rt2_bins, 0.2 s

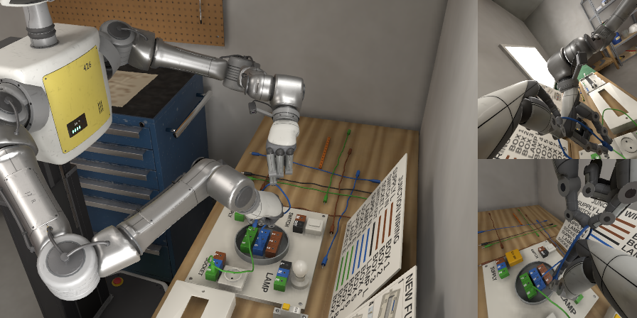R 615 -38 174, -34 27 -90, 79 61 -12, 0, tips 17 40 134, 18 61 135, 7 47 73, -11 44 64. L 660 -32 293, 7 -34 -94, -20 92 -35, 0, tips 19 -46 123, 19 -59 125, 7 -48 68, -11 -46 60. Base. Camera 912 -895 966, -30 77 -56, 94 35 -3

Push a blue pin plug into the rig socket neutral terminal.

0 117 123 128 128 125 123 255 128 128 128 128 128 128 128 128 127 128 128 126 115 129 123 128 128 128 255 128 128 128 128 128 128 128 128 128 128 128 128 128 128 128
